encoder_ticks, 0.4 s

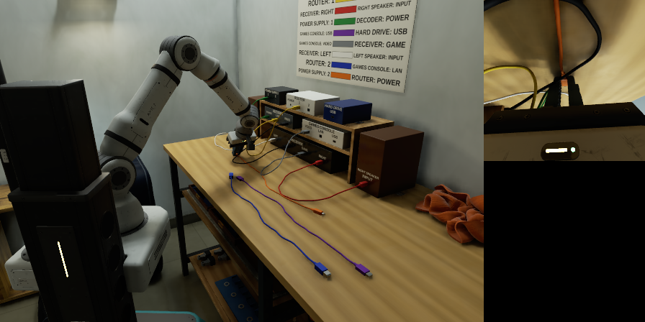R joints 43 36 100 52 44 -111, 572 -311 18, 50 28 -82, -49 87 0, 11. Torso joints 353. Base. Camera -763 -423 491, 93 6 -36, 5 -100 -3
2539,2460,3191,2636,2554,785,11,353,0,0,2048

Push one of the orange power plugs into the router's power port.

2481,2404,3211,2622,2533,877,0,353,0,0,2048
